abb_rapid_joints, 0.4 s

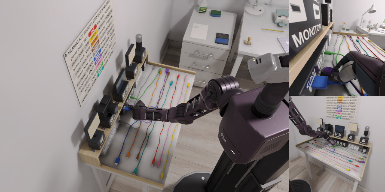R joints 7 19 32 55 -38 -64 141, 290 -577 800, 31 -46 -83, -84 -54 -2, 0, tips 13 31 103, 14 48 105, 5 37 56, -8 35 50, -18 34 45. Torso joints 822. Base. Camera 555 289 2048, -22 -58 -78, -93 36 0
MoveAbsJ [7.0,19.3,31.8,54.8,-38.2,-64.3,141.0], vmax, fine, tool0;
g_MoveTo 0.0;
Set_thumb [13.2,31.0,103.4];
Set_index [13.6,48.3,104.5];
Set_middle [5.4,37.1,56.5];
Set_ring [-8.4,34.8,50.1];
Set_little [-18.3,33.9,45.3];
Set_torso [822.5];
Set_base [0.0,0.0,0.0];

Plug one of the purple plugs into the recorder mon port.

MoveAbsJ [7.1,19.3,31.8,54.7,-38.2,-64.2,141.0], vmax, fine, tool0;
Set_thumb [14.2,43.1,99.4];
Set_index [15.6,35.9,100.1];
Set_middle [5.3,37.1,53.8];
Set_ring [-8.3,36.0,47.6];
Set_little [-18.2,35.1,42.9];
Set_base [0.1,0.0,0.0];
